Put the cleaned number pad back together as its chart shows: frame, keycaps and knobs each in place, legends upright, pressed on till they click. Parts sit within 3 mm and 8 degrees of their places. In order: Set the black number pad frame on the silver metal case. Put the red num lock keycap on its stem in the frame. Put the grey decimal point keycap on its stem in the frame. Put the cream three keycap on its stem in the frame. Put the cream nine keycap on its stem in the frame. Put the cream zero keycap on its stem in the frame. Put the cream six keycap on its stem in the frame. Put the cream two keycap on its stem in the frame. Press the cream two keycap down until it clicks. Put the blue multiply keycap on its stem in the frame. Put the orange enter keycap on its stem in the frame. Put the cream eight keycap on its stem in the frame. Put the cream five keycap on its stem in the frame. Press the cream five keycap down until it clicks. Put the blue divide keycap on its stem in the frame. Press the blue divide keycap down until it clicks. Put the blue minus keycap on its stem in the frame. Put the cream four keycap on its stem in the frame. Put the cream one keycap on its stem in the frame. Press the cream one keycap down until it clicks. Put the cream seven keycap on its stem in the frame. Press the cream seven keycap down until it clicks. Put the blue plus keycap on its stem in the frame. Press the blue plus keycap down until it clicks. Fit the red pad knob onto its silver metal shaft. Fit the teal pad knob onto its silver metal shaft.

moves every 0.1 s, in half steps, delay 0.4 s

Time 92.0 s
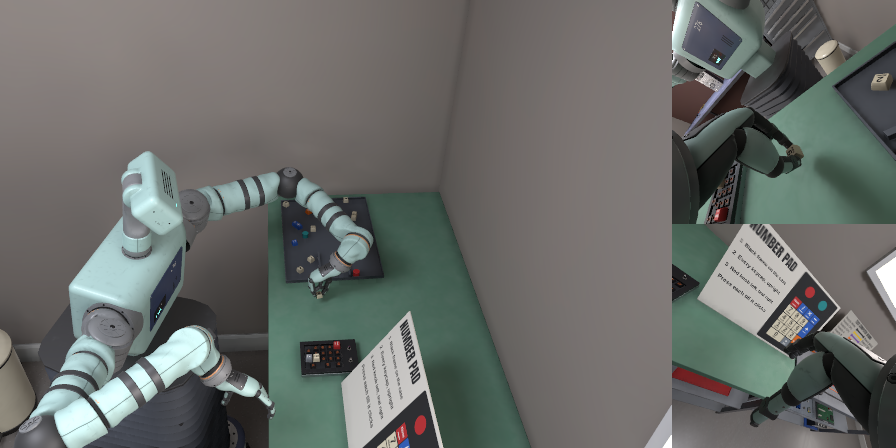C539 R460779435500600500598500480081t513490603i518589604m503590605e381744390 L493823558495600499590505544006t513475604i514451606m506462553e468768617

L516494407498434499500
L517496405498434499500
L518498407496438499500
L518500415497442497500
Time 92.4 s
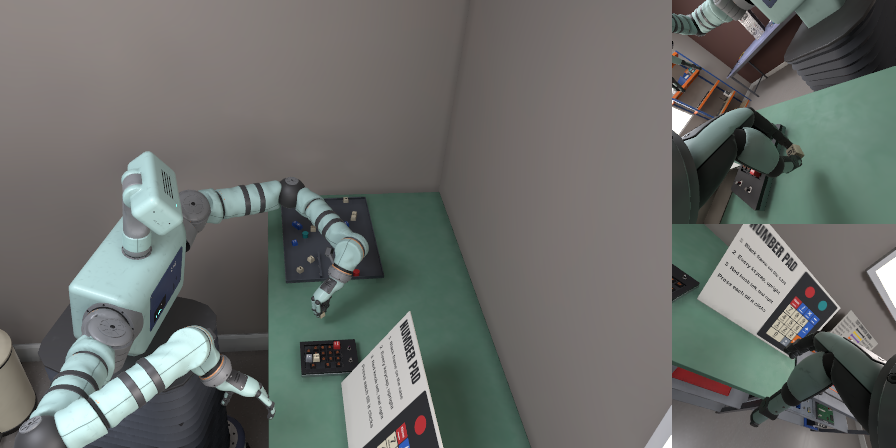C539 R460779435500600500598500480081t513490603i518589604m503590605e381744390 L496821537496600496559505581006t514475604i514451606m506462553e470774614

L517500426497450497500
L513500445496464499500
L509500465496476499500
L505500485499486497500
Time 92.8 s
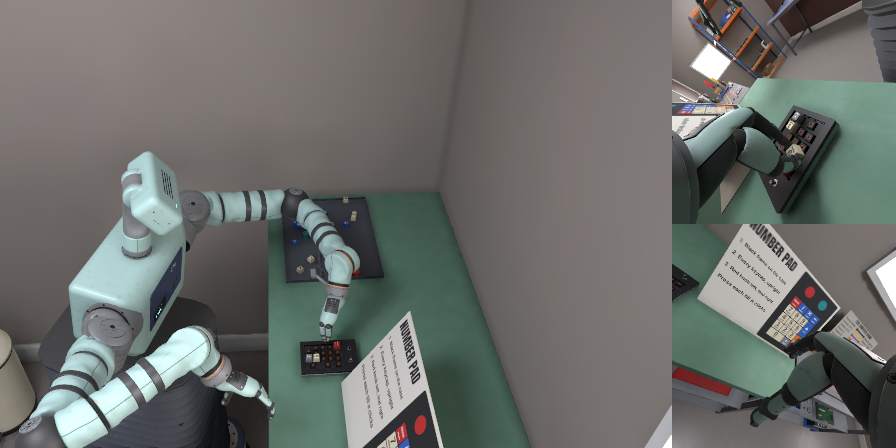C539 R460779434500600500598500480081t513490603i518589604m503590605e381744390 L500821516498600496515505599006t514475604i514451606m506462553e473778607

hold
L497498501498500499500
hold
hold
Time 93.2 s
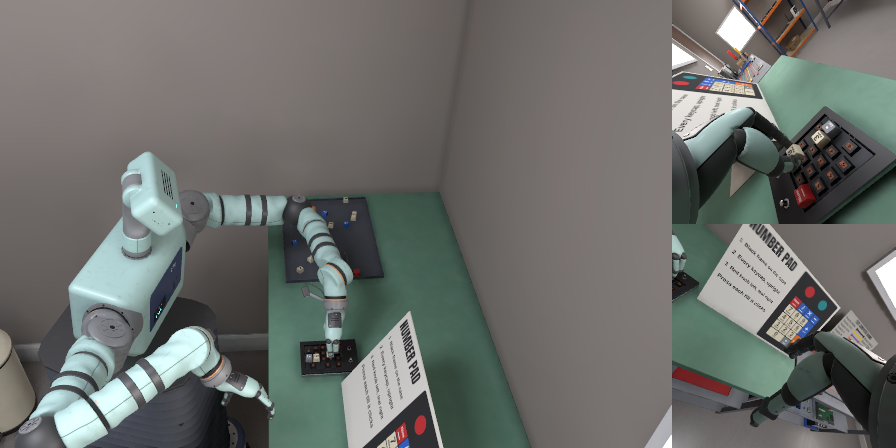C539 R460779434500600500598500480081t513490603i518589604m503590605e381744390 L503822506500600494491506599006t514475604i514451606m506462553e475779599

hold
hold
L499498504
L498498506
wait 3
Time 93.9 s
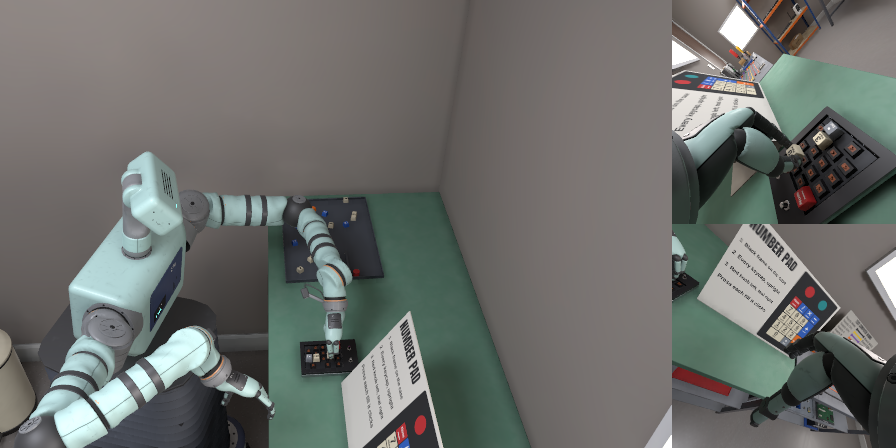C539 R460779434500600500598500480081t513490603i518589604m503590605e381744390 L503822505501600494490506599006t514475604i514451606m506462553e475779599

L499506502t502483495i502517493m500500501
L499514502500498500500t504471488i505528485m500500502
L499514502t505465482i508533479m500500501
L499510502
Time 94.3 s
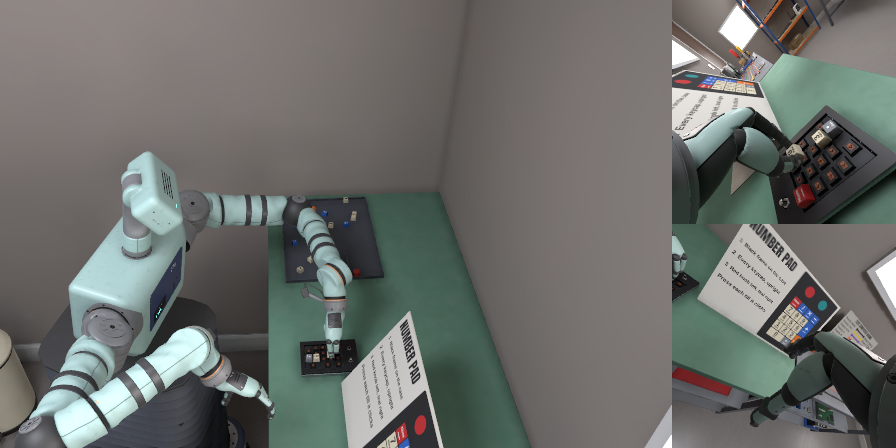C539 R460779434500600500598500480081t513490603i518589604m503590605e381744390 L503822506501600494490506599006t514475604i514451606m506462553e475779600

L499508502t504465481i508534478m500500499
L498512499
L498516499502500501500
L500520500
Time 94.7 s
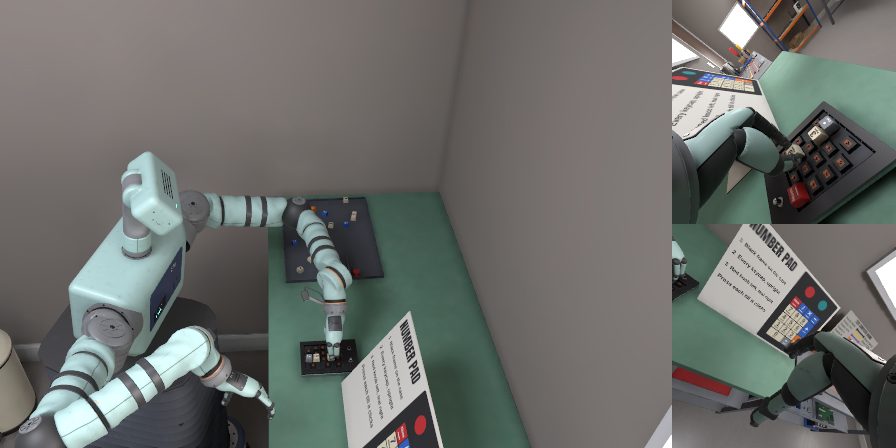C539 R460779434500600500598500480081t513490603i518589604m503590605e381744390 L504825506501600494489506599004t514474604i513453605m506462554e475781599

L500520500
hold
hold
L500512500t501481493i504519491
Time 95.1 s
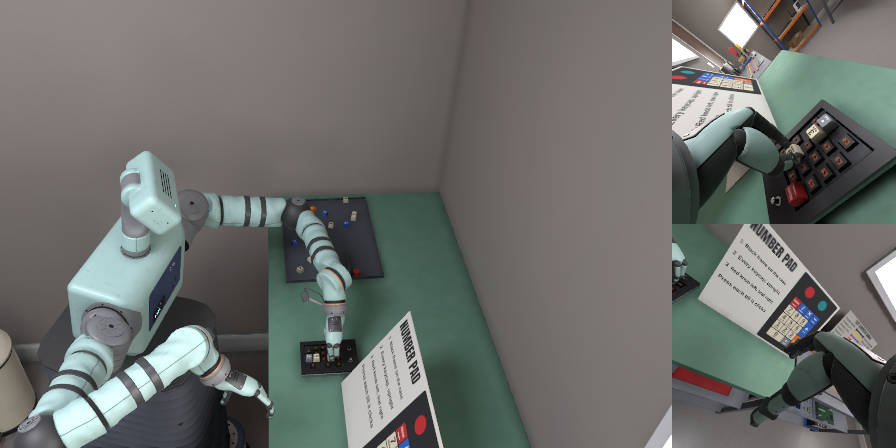C539 R460779435500600500598500480081t513490603i518589604m503590605e381744390 L504826506501600494489506599004t514474604i513453605m506462553e475782599

L498508499t500499500i500501500
L498502499t500501500i500499500
L499494502t500501500i500498500
L497480501t500501500i500498500
L496470505t500501500i500498500
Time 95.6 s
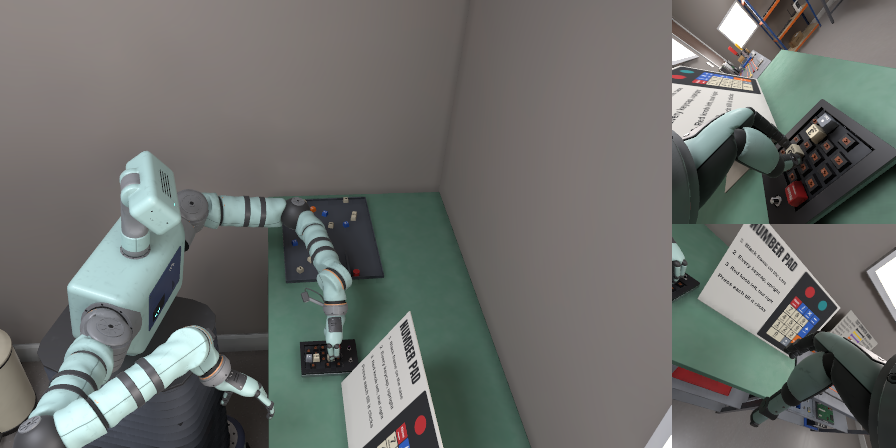C539 R460779435500600500598500480081t513490603i518589604m503590605e381744390 L504826506501600494489506599005t514475604i513452605m506462553e475782599

L500472521498496499500t499506500i499490500m500500502
L505480544500490500500t499509500i500487500m500503504
L512486575500482500500t499506500i500489500m500501506e480482559
L519490600500476500500t499503500m499500505
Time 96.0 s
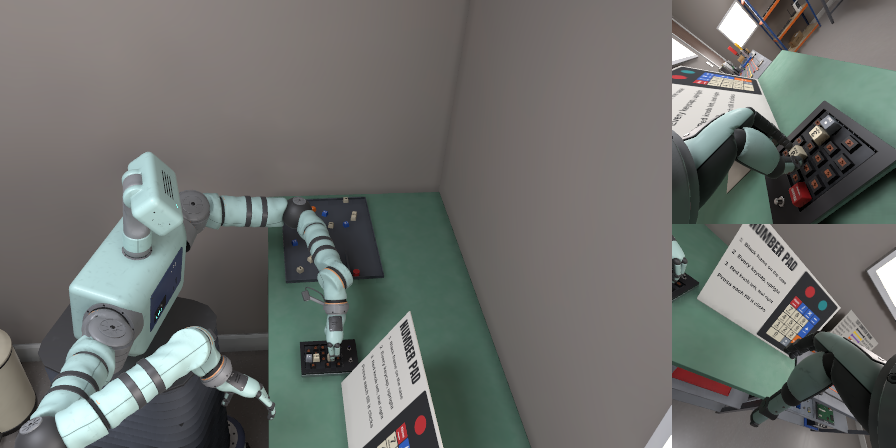C539 R460779434500600500598500480081t513490603i518589604m503590605e381744390 L504824506500600495489505599009t515477604i513450606m506462553e475781599

L519494615500472500500m499499505
L517498620500470500500
L519498623500470500500
L519498621500472500500m500500501
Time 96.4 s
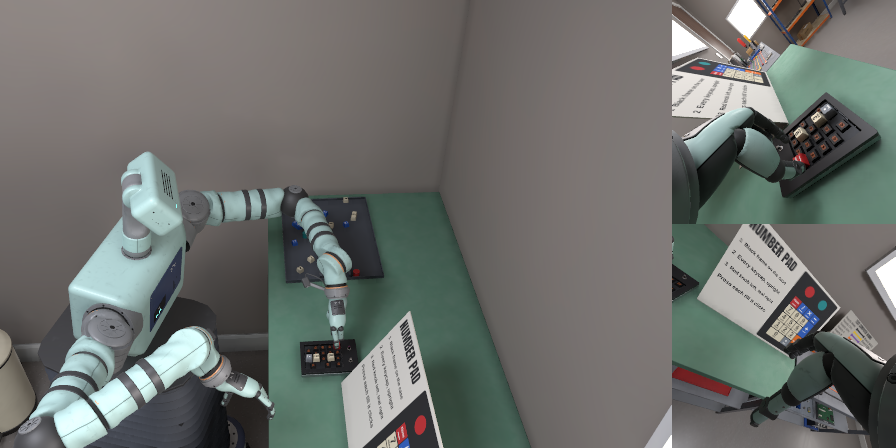C539 R460779434500600500598500480081t513490603i518589604m503590605e381743390 L506820518501600494479506598021t514484604i513438606m506464558e472777608

L517498620499472502500
L515498620501470503500
L513498621502470501500e444464546
L513498621500470500500e444462539
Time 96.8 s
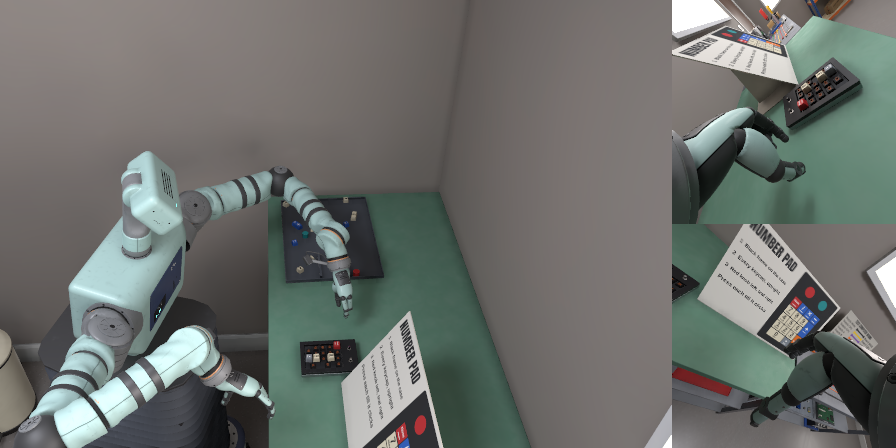C539 R460779435500600500598500480081t513490603i518589604m503590605e381743390 L511820545503600494457506590022t513485604i513437606m505463562e461774627

L513498621500470500500
L511498621502470501500
L510498622502470501500
L511496621502472501500
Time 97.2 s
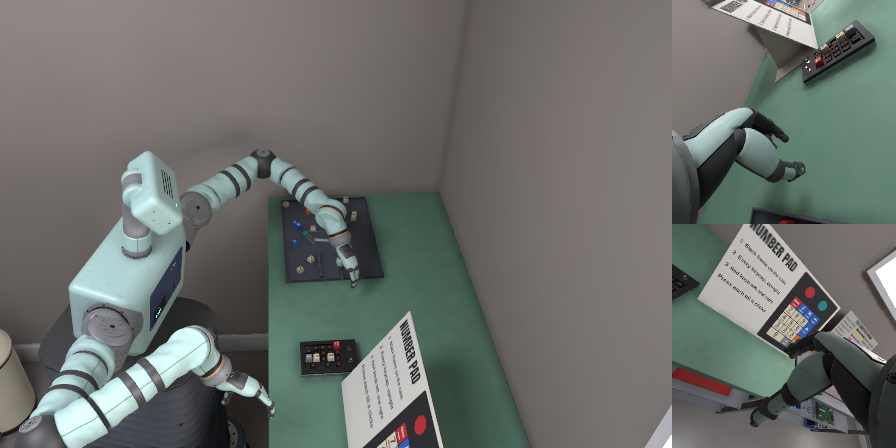C539 R460779435500600500598500480081t513490603i518589604m503590605e381744390 L515820572503600495438506578022t513485604i513437606m505464562e447767640

L509498620502472501500
L507498621500470500500
L504496623501470498500
L504496623503470499500
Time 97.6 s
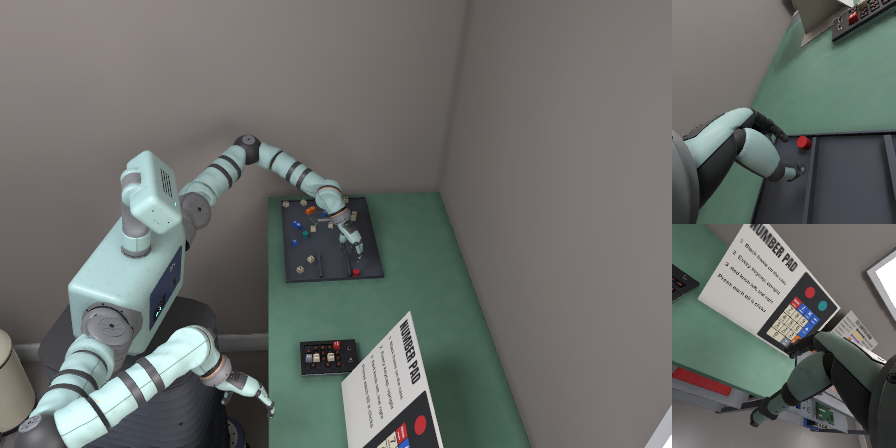C539 R460779435500600500598500480081t513490603i518589604m503590605e381743390 L518820600504600496422506562022t513485604i513437606m505464562e435759646

L503498620502470501500
L501498618502470501500
L502500609502472501500
L500502596500476500500
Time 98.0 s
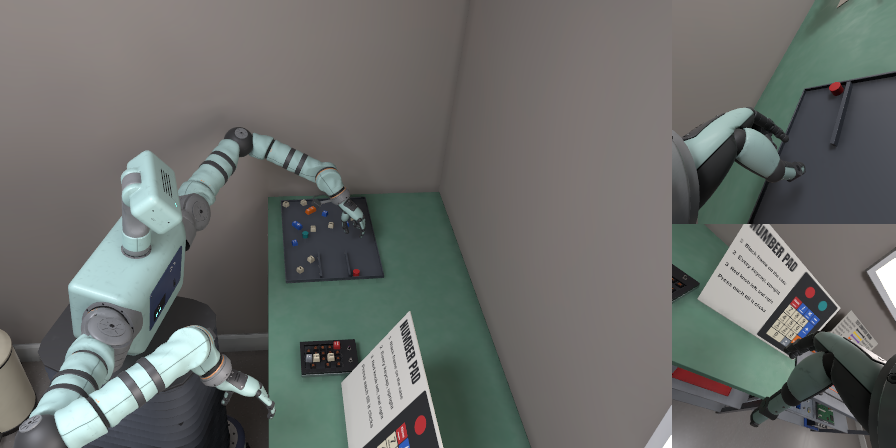C539 R460779435500600500598500480081t513490603i518589604m503590605e381743390 L520820627505600497410506543022t513485604i513437606m505464562e429754648

L498504568500484500500
L498502541503490499500
L499498518503494499500
hold
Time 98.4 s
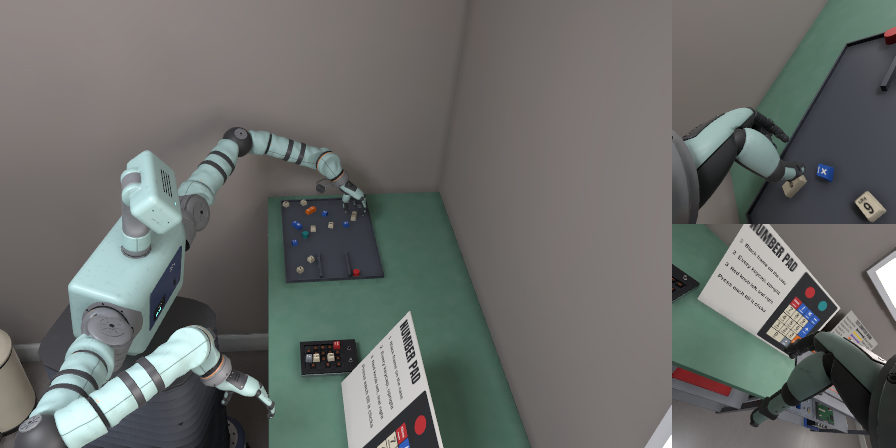C539 R460779435500600500598500480081t513490603i518589604m503590605e381743390 L521820653505600498403506522022t513485604i513437606m505464562e428754649

hold
hold
hold
hold
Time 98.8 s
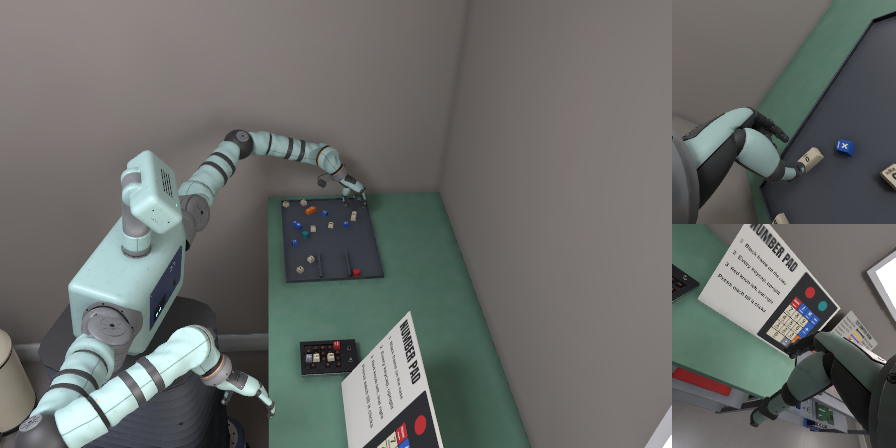C539 R460779435500600500598500480081t513490603i518589604m503590605e381743390 L521821661506600498401506515022t513485604i513437606m505464562e428756649

L497496497
hold
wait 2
L499518497t500495500i500506500
L499540497
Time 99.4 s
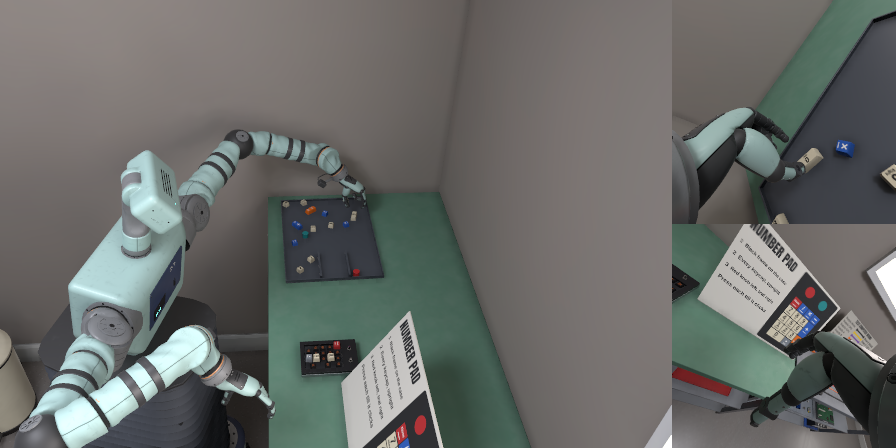C539 R460779435500600500598500480081t513490603i518589604m503590605e381743390 L521821661506600499401506515022t513485604i513437606m505464562e428756649

L498538499502498501500t500495500i500506500
L498526499t500496500i500507500
L496514499500500500500t500496500i500506500
L496504499t500496500i500507500
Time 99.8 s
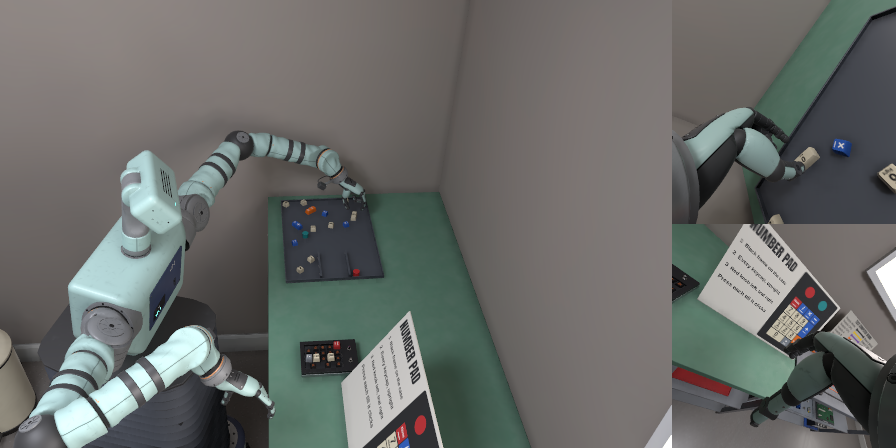C539 R460779435500600500598500480081t513490603i518589604m503590605e381743390 L521824661506600499401506515019t513483604i513439606m505464562e429757649

Lt499496500i500507500
Lt499496500i500507500
Lt499499500i500503499
L498498499t500495498i501507497
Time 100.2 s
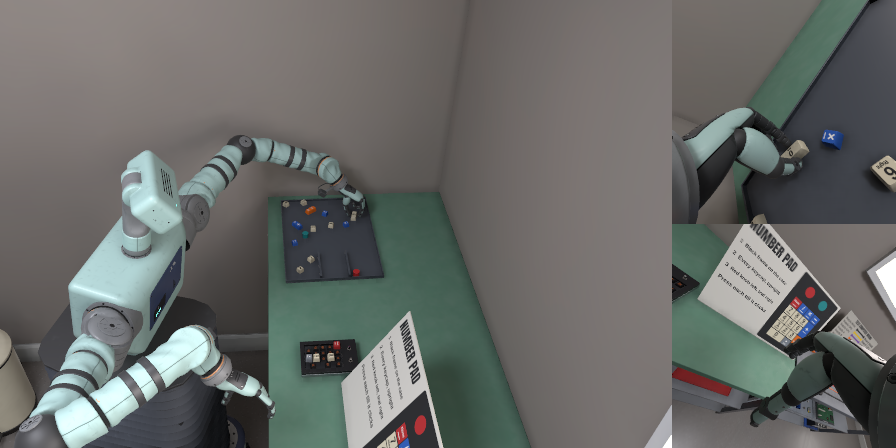C539 R460779435500600500598500480081t513490603i518589604m503590605e381743390 L521830661506600499401506515010t513478605i513447606m505464562e430761649

Lt501491497i502510496m500500497
Li501509497
hold
L496496499m500500497
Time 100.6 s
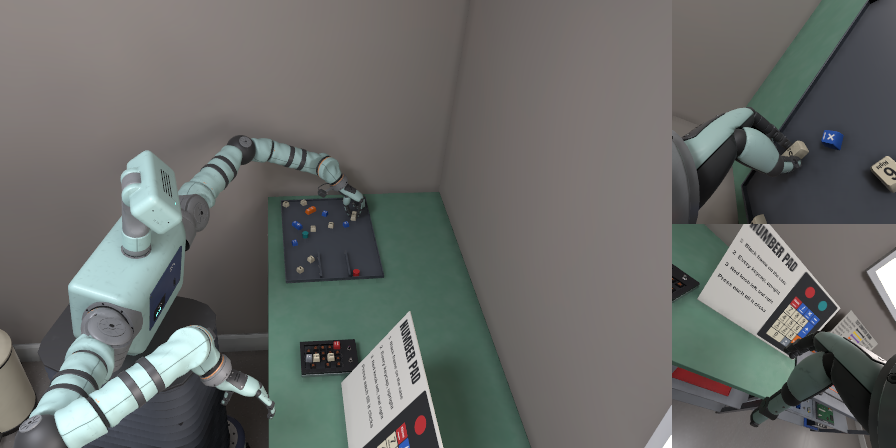C539 R460779435500600500598500480081t513490603i518589604m503590605e381743390 L521830661506600499401506515007t513477605i513451606m505463562e430761649

hold
L498488499
L498480499m500500497
L496474499
L495474494500502500500
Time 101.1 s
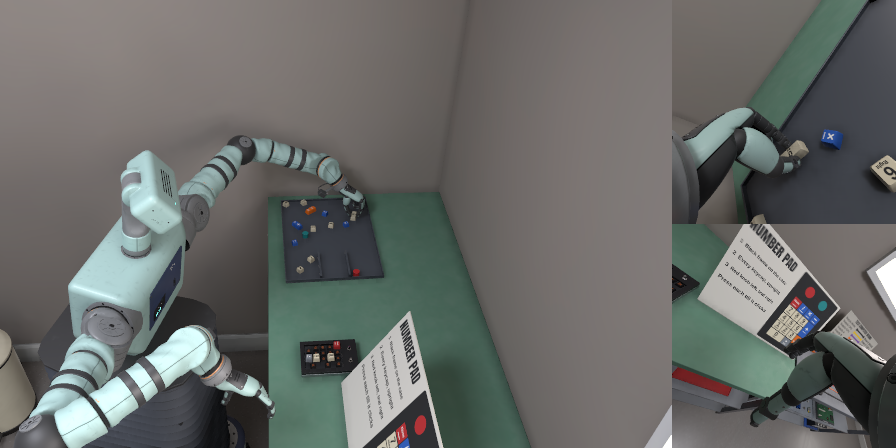C539 R460779435500600500598500480081t513490603i518589604m503590605e381743390 L521830661506600499401506515006t513475604i513451606m505463559e430761649

L496480480500510500500m500500498
L493486462500520500500
L488492436500536500500
L485496412500550500500m500499498
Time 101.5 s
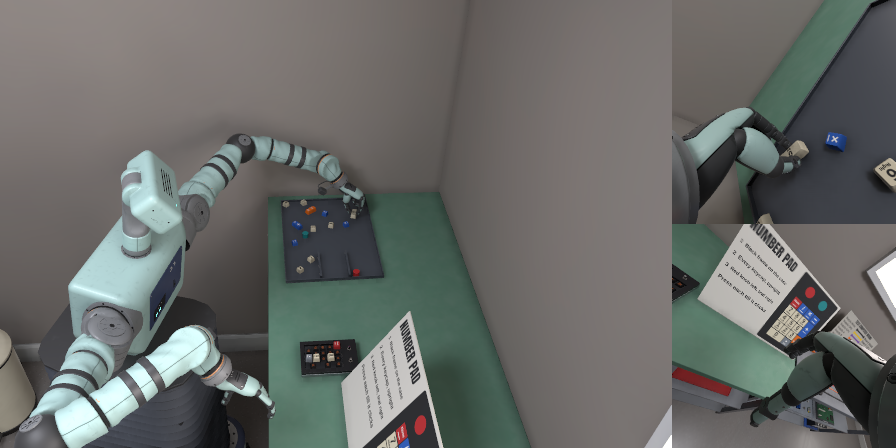C539 R460779435500600500598500480081t513490603i518589604m503590605e381743390 L521827661506600499401506515006t513475604i513451606m505463556e429759649

L484496397498556499500
L482496390498560499500
L480494389498562499500
L480496389497562501500
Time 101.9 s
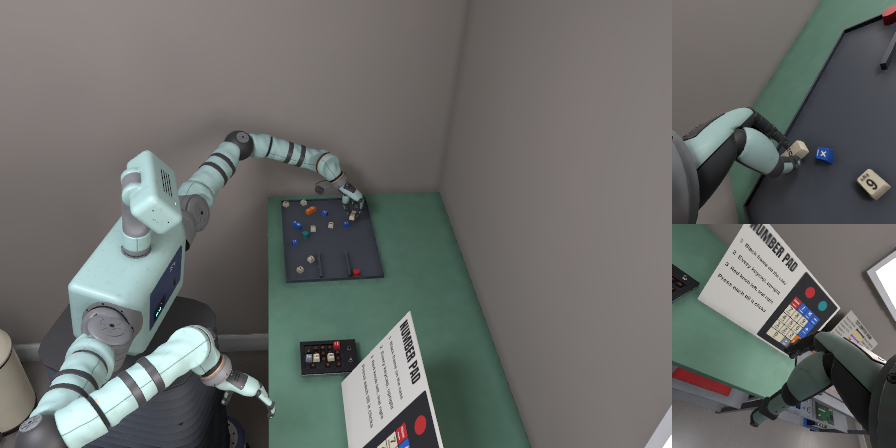C539 R460779435500600500598500480081t513490603i518589604m503590605e381743390 L520825652505600499405505531006t513475604i513451606m505463554e428757649

L480496389499562502500
L478496389500562500500
L477496390498560499500
L477496390497560501500
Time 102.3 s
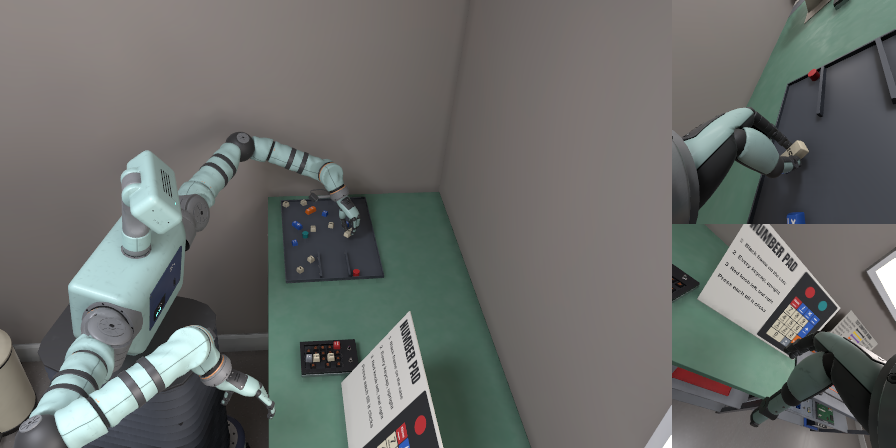C539 R460779435500600500598500480081t513490603i518589604m503590605e381743390 L516824629505600497428506569006t513475604i513451606m505462552e430759649

L475496390500562500500
L475496392500560500500
L475496392499560502500
L473494391498560499500
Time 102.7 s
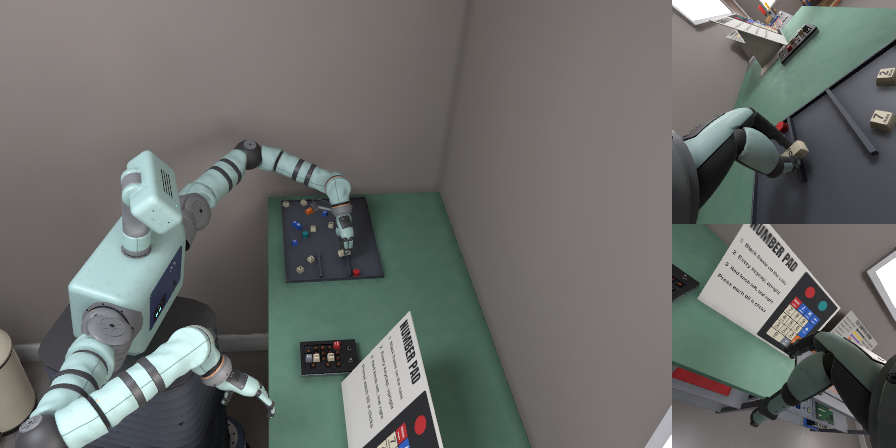C539 R460779435500600500598500480081t513490603i518589604m503590605e381743390 L512824604503600495467506594006t513475604i513451606m505462552e436765646

L472494393498560499500
L472492393500560500500
L470486392500560500500
L470482394500560500500t502491498
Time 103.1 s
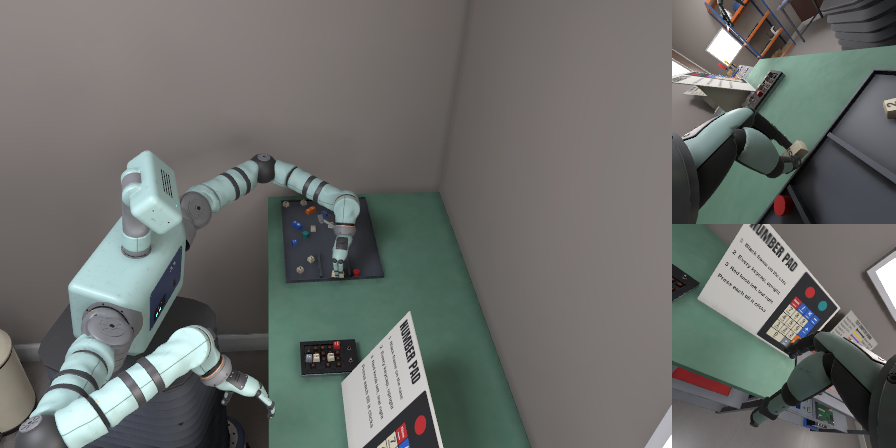C539 R460779435500600500598500480081t513490603i518589604m503590605e381743390 L506824580499600495513505599006t513475604i513451606m505462552e449772638

L470484394500560500500
L468486394500558500500
L467492396500558500500
L467496398500558500500
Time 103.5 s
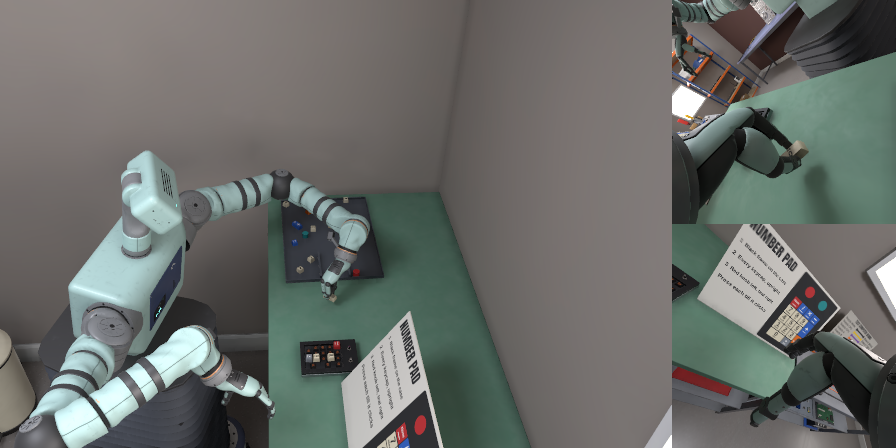C539 R460779435500600500598500480081t513490603i518589604m503590605e381743390 L500823556497600495557506582006t513475604i513451606m505462552e463776624

L468498406498552499500
L470500420498546499500
L478500443499534497500
L485500466501520498500
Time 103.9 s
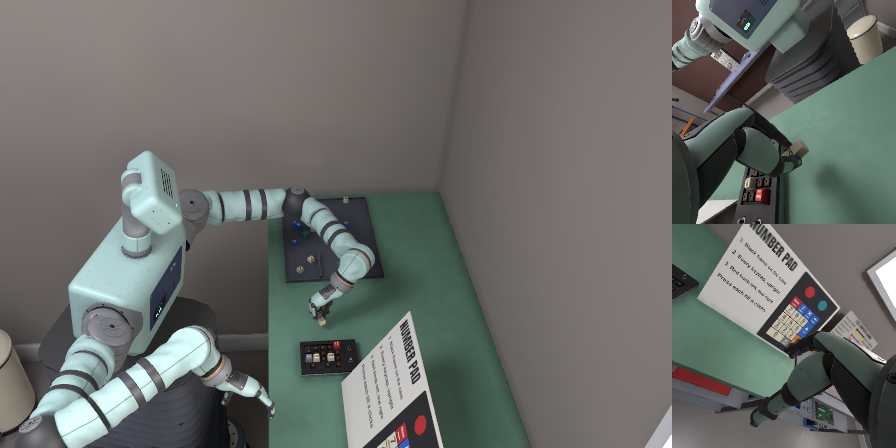C539 R460779434500600500598500480081t513490603i518589604m503590605e381743390 L494821532495600497588506548006t514475604i513451606m505462552e475774600

L492498485500510500500
hold
hold
L499498504
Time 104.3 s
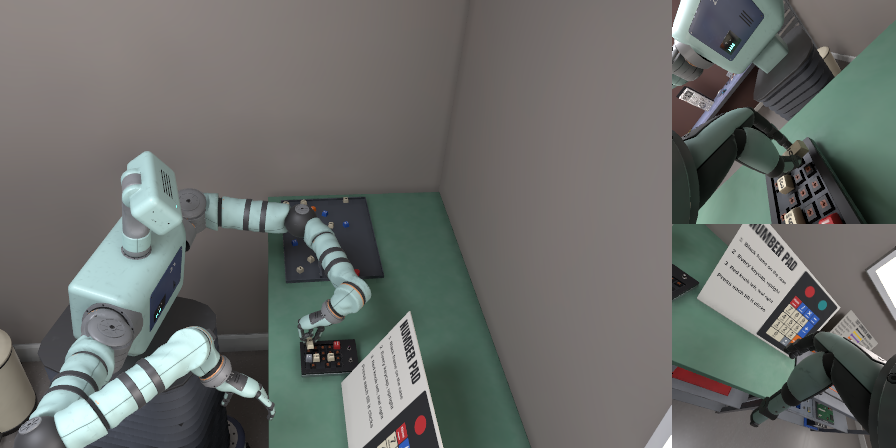C539 R460779434500600500598500480081t513490603i518589604m503590605e381743390 L488821514494600499599506514006t514475604i513451606m505462552e479772578

hold
hold
L499498504
L498498506
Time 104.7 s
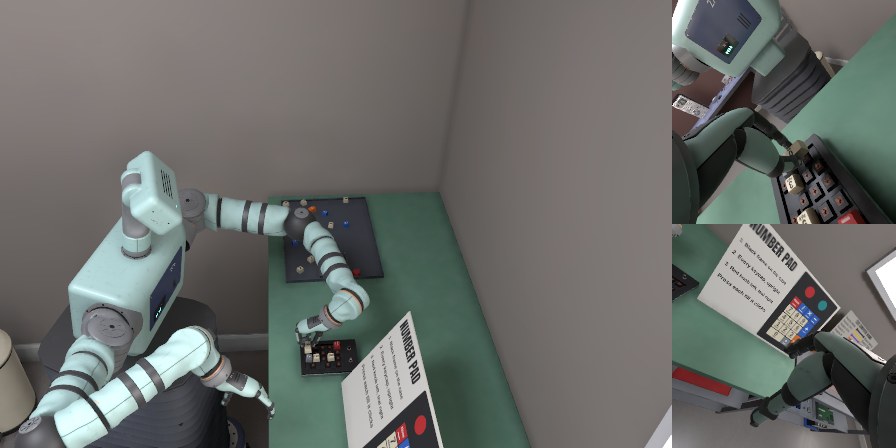C539 R460779434500600500598500480081t513490603i518589604m503590605e381743390 L487822512494600499599506510006t514475604i513451606m505462552e479771574

hold
hold
hold
L499506504t501483495i503517493m500501502
L499514504t503472488i506528485
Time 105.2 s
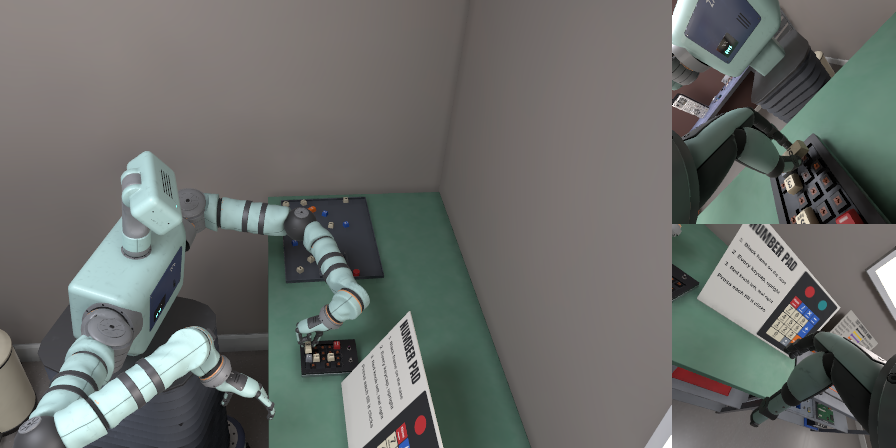C539 R460779434500600500598500480081t513490603i518589604m503590605e381743390 L487822512494600499599506510006t514475604i513451606m505462552e479771575

L499514504t504465482i508534478m500500501
L499512502
L497510501i508534478m500499499
L497510503t504465482
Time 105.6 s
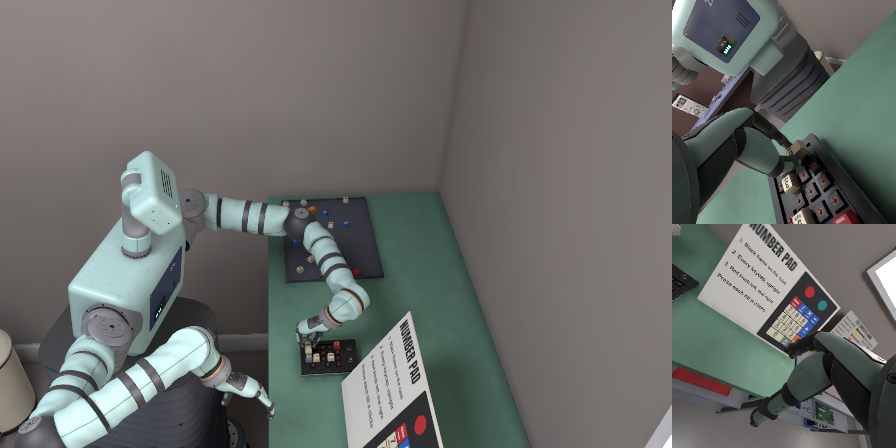C539 R460779434500600500598500480081t513490603i518589604m503590605e381743390 L487823512494600499599506510005t514475604i513452606m505463553e479772575

L497516503
L497520501
L497520501
hold
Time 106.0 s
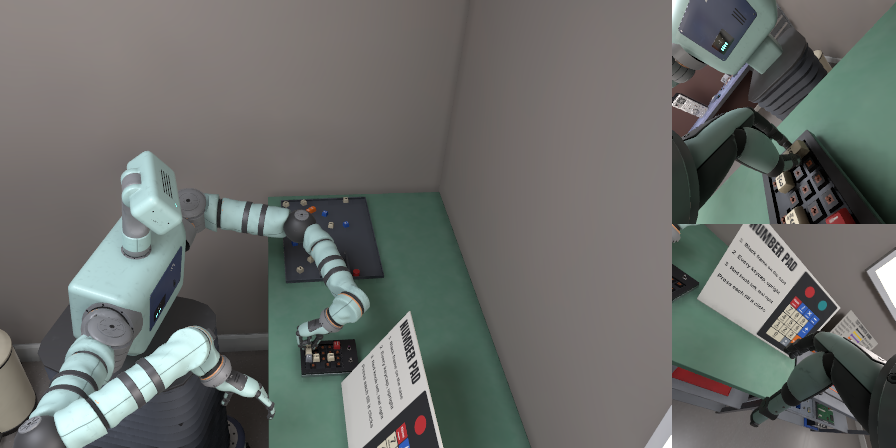C539 R460779434500600500598500480081t513490603i518589604m503590605e381743390 L488825512494600499599506510004t514474604i513453605m505462553e479773575

hold
L497512503t502481493i504519491
L497508503t500499500i500501500
L497502503t500501500i500499500
L497494503t500501500i500498500
L497482501t500501500i500498500
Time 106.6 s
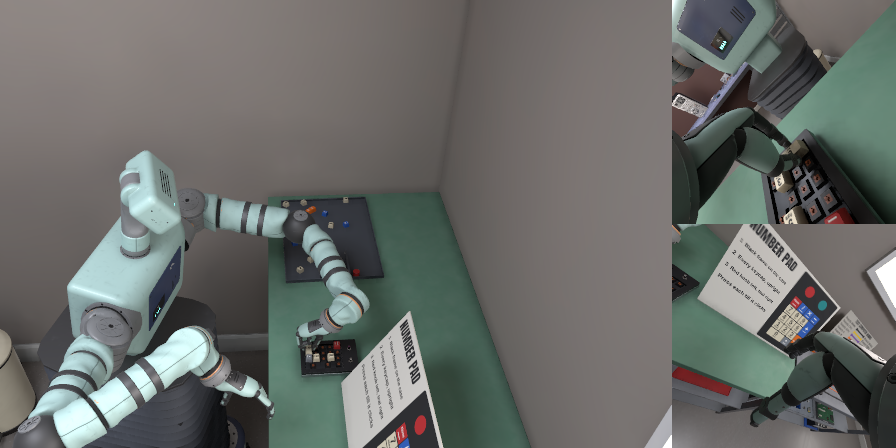C539 R460779434500600500598500480081t513490603i518589604m503590605e381743390 L488826512495600499599505510005t514475604i513453605m505462553e479773574

L498470506500502500500t500502500i500498500
L500472521500508500500t500506500i499491500m500501503
L504480541500516500500t499509500i499488500
L512486571500528500500t499506500m500501506
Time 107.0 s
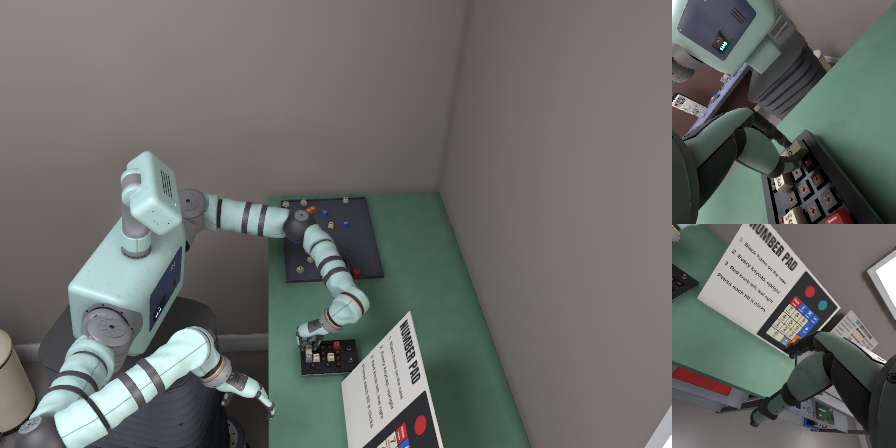C539 R460779434500600500598500480081t513490603i518589604m503590605e381743390 L488826512494600499599506510008t514477605i513450606m505462553e479773575

L518490598500536500500m500500504
L520494611500542500500m500500505
L518496617502546501500m500501503
L515496620502546501500m500501503
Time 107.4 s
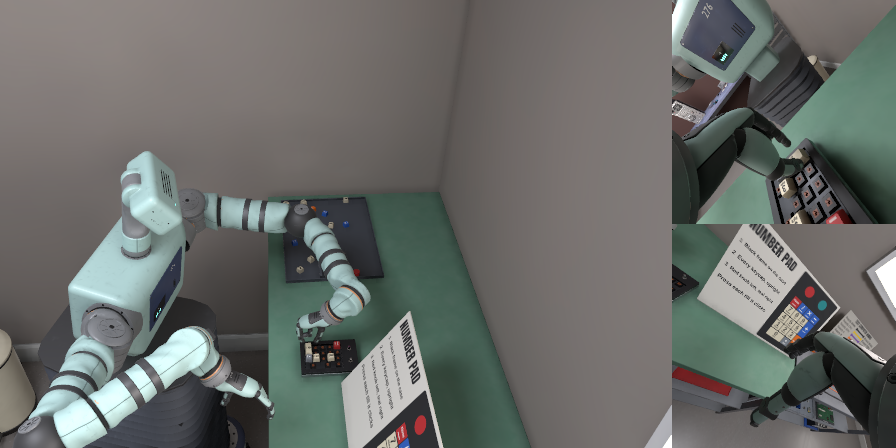C539 R460779434500600500598500480081t513490603i518589604m503590605e381743390 L488821517495600500600505503016t513482605i513443606m505463555e479769577

L513498619502546501500t500499500m500500502
L514498617503548499500
L514496617503548499500
L513498619502546501500
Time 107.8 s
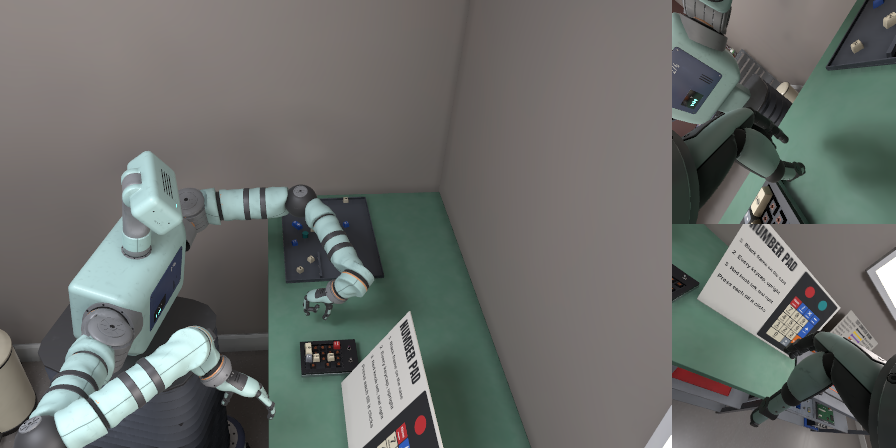C539 R460779434500600500598500480081t513490603i518589604m503590605e381743390 L493820540495600501596505473022t513485605i512437606m505463561e478760589

L511498621502546501500
L509496620503548499500
L509496620503548499500
L507498619502546501500
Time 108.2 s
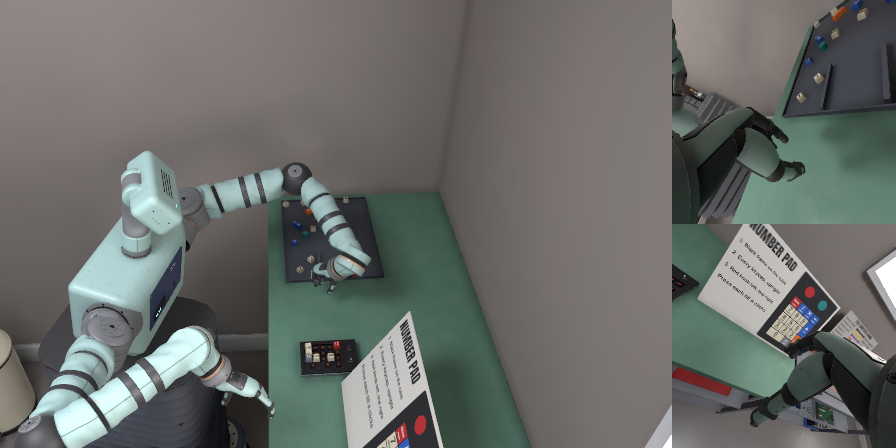C539 R460779434500600500598500480081t513490603i518589604m503590605e381743390 L496820566496600502581505441021t513484605i512437606m505464562e474750601

L505498619502546501500
L505498619503548499500
L505496619501548498500
L503496620501546498500
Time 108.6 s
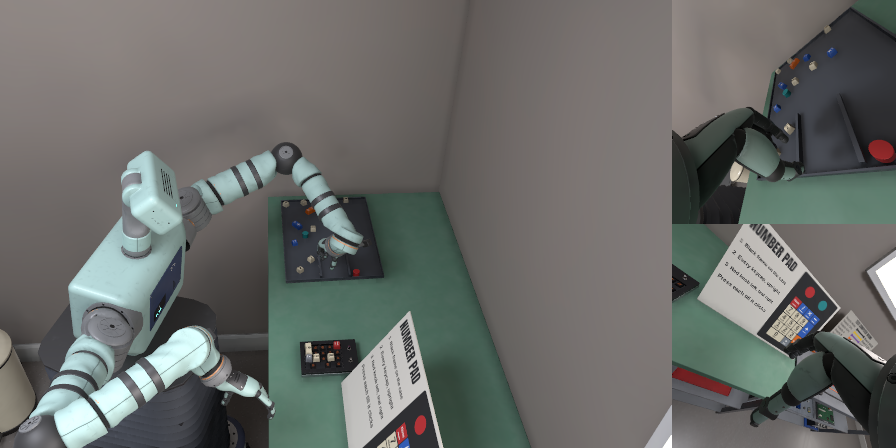C539 R460779435500600500598500480081t513490603i518589604m503590605e381743390 L499820592497600504555505417021t513484605i512437606m505464562e466743615

L499498617503546499500
L499500606503542499500
L498502594503536499500e436522545
L498502568503528499500
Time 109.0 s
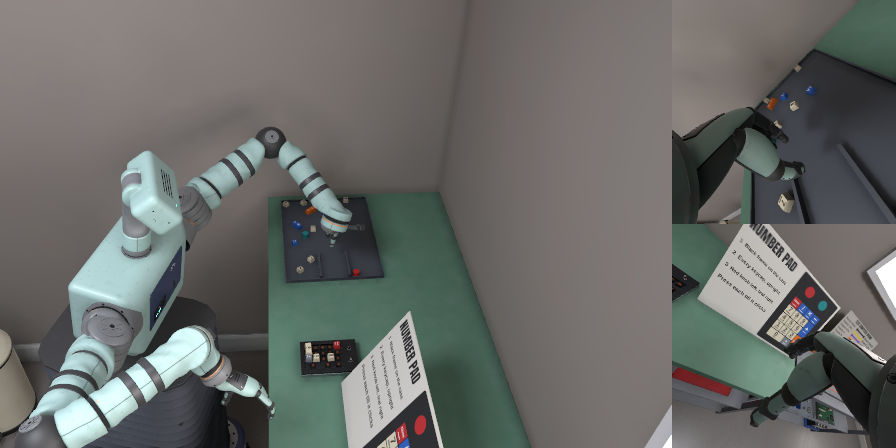C539 R460779435500600500598500480081t513490603i518589604m503590605e381743390 L501820618498600504522505403021t513484605i512437606m505464562e453740629

L499498544501518498500
L500496521501508498500
hold
hold
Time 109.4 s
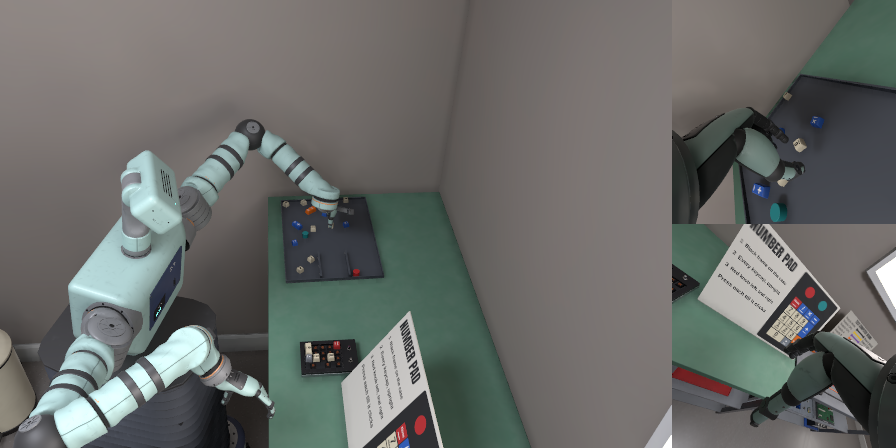C539 R460779435500600500598500480081t513490603i518589604m503590605e381744390 L501821642500600505491505401021t513484605i512437606m505464562e437743642

hold
hold
hold
hold
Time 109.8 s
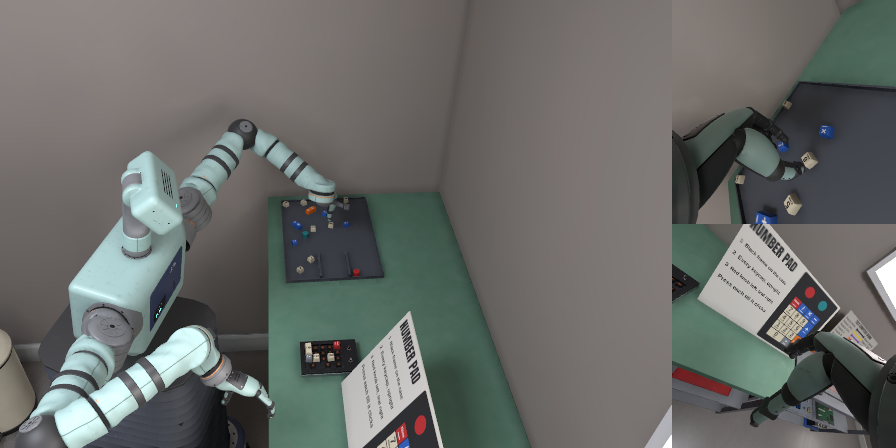C539 R460779435500600500598500480081t513490603i518589604m503590605e381744390 L501821648501600505483505402021t513484605i512437606m505464562e433744644

L499496497
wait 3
L496520499t500495500i500507500
L496540501
L497538501t500495500i500507500
L498528499501500498500t500495500i501507500
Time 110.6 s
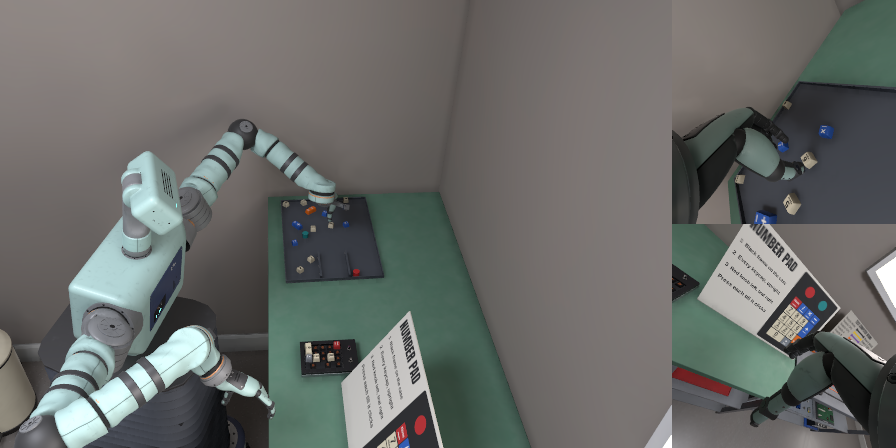C539 R460779435500600500598500480081t513490603i518589604m503590605e381744390 L501821648501600505483505402021t513484605i512437606m505464562e433744644

L498514499t500495500i501507500
L498502499t500495500i501507500
Lt500495500i501507500
L498498499t500499500i500504499
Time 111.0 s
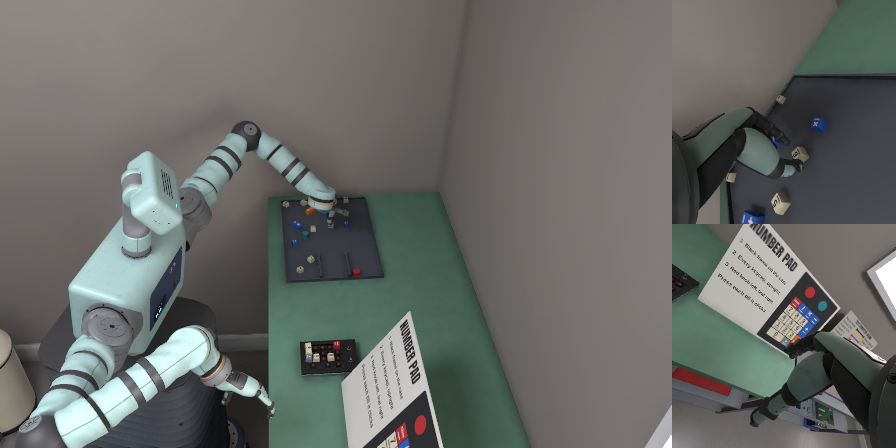C539 R460779435500600500598500480081t513490603i518589604m503590605e381744390 L501828648501600505483505402014t513480605i512444606m505464562e436745643

Lt500495498i501507497m500500499
Lt500492497i501510496m500500497
Lt501491497
Lt501490498m500500497
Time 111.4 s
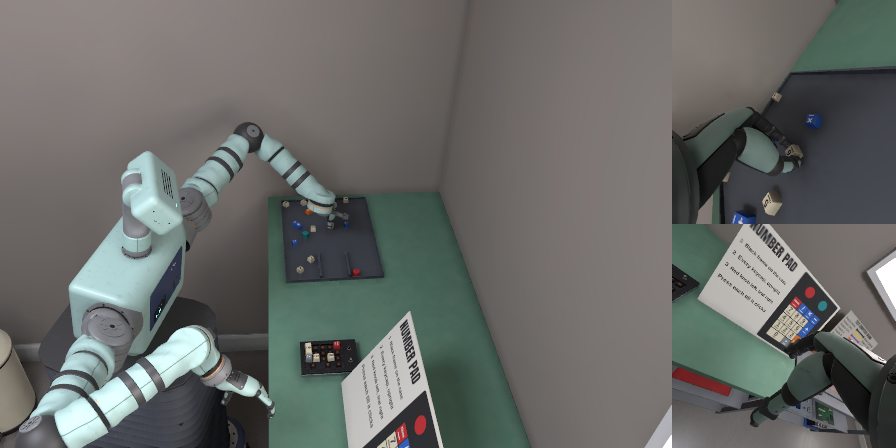C539 R460779435500600500598500480081t513490603i518589604m503590605e381744390 L501830648502600506483506402006t513475605i513449607m505463562e437746643

Li502510497m500500497
Lt501491498
L497496501
L497490501m500500497
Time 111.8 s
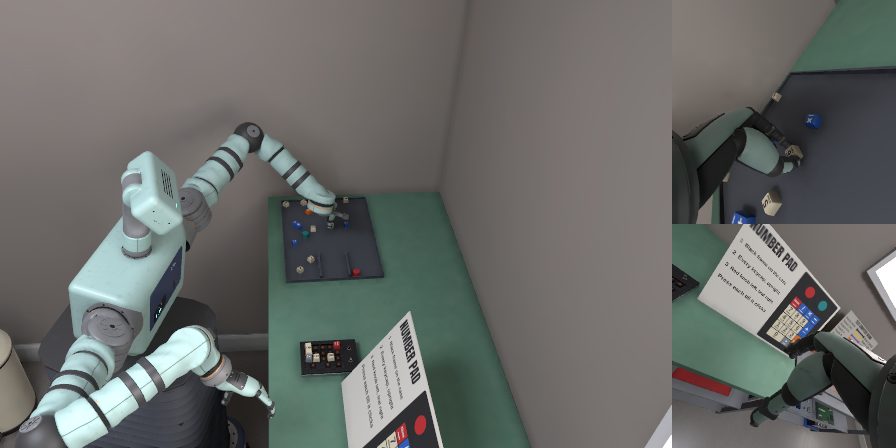C539 R460779435500600500598500480081t513490603i518589604m503590605e381744390 L501830648501600506483506402005t513475604i513451606m505463560e437746643

L498482499
L498474499
L497472497500498500500m500500498
L490480484500490500500
